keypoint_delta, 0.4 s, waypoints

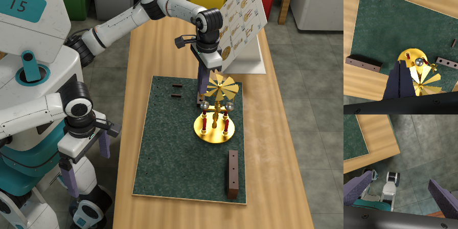R -187 939 696, 0 100 0, -47 0 -88, 128. L 120 990 1069, -1 100 -1, -36 0 93, 1. Base. Camera 2137, 2 72 69, 100 -2 0

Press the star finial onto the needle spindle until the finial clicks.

R500500500 L564495568507500497492500503 B500500500
